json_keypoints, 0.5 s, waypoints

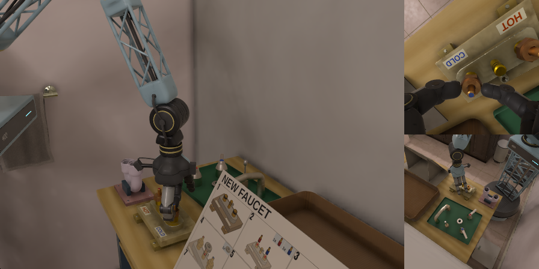R 619 -161 883, 0 0 -100, 27 96 0, 28, tips 0 -27 158, 30 118 163, 0 24 160, -30 119 162. Camera 597 -1047 1453, 11 93 -36, 99 -12 -1
{"arm": {"points": [619.7, -160.9, 1003.2, 612.8, -184.4, 883.3, 625.8, -137.7, 883.1], "thumb": [0.0, -27.4, 157.5], "index": [30.3, 118.3, 162.5], "middle": [0.0, 24.4, 160.0], "ring": [-30.3, 118.9, 161.9]}}

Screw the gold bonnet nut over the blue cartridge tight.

{"arm": {"points": [619.6, -161.6, 1002.2, 606.1, -171.7, 882.3, 632.4, -150.9, 882.2], "thumb": [0.0, -22.1, 155.6], "index": [30.3, 113.8, 166.1], "middle": [0.0, 14.4, 156.1], "ring": [-30.3, 107.1, 170.2]}}
